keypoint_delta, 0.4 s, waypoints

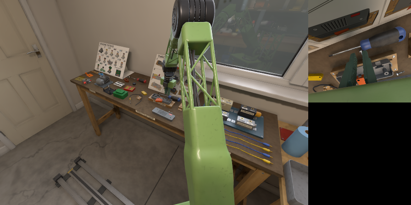R 104 618 892, 0 100 -1, 78 0 -62, 15. Head -12 38. Camera 652, 0 61 79, 100 0 0

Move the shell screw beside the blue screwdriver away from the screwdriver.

R498501495499500508501500496 E499500
